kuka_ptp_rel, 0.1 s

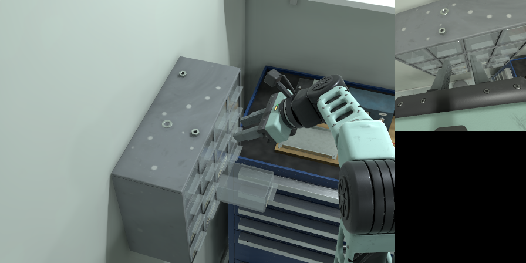R joints 75 -3 6 119 61 58 79, 517 -440 1466, 79 0 -61, 0 -100 0, 37. Torso joints 918. Camera 266 404 2393, 27 -63 -73, -94 -34 -5

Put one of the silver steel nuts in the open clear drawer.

PTP_REL {A1 -1.51, A2 -0.30, A3 1.43, A4 -1.09, A5 -0.47, A6 -1.57, A7 3.08}
